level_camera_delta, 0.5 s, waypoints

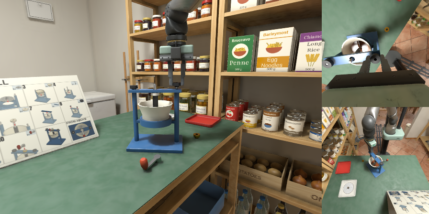R 55 52 613, 0 100 0, 99 0 -16, 29. Base. Camera 292, 0 22 97, 100 2 0

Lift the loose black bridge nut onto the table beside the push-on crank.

R490474493500511500471 B500500500
